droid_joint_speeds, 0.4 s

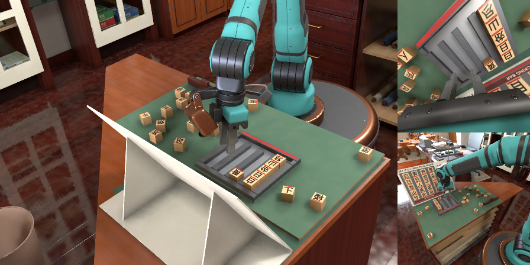R joints -37 9 108 -6 58 51, 602 391 788, 12 -1 -99, 19 98 1, 31. Camera 1037 1113 1430, -36 -73 -58, -86 50 -9

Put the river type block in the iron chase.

[0.30, -0.22, 0.27, 0.16, 0.08, 0.99, 0.72]
